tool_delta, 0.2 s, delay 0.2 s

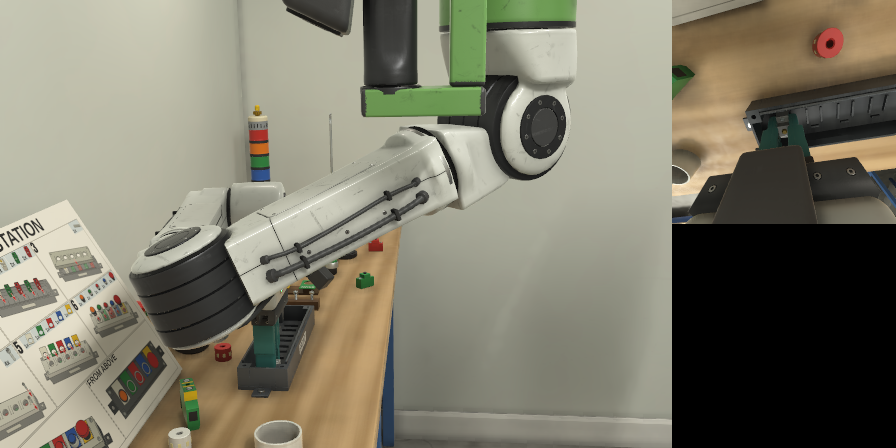R -110 430 959, 0 100 0, 12 0 99, 15. Base. Camera 459, -1 23 97, 100 3 0

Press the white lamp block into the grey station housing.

R499500498500500500511 B500500500
